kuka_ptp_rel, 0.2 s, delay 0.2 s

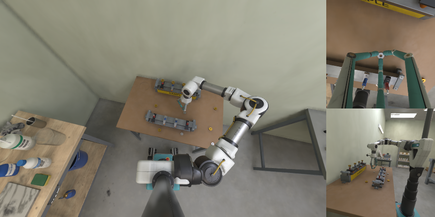R joints 107 45 -118 101 -82 72 -9, 504 -171 77, 1 0 -100, -48 -88 0, 16, tips 0 -13 199, 13 8 199, -13 8 199. Torso joints 372. Base. Camera 61 -7 1024, 41 1 -91, 2 -100 0

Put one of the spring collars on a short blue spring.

PTP_REL {A1 2.11, A2 -0.51, A3 1.87, A4 5.67, A5 1.26, A6 1.52, A7 6.02}
GRIP(1.2)
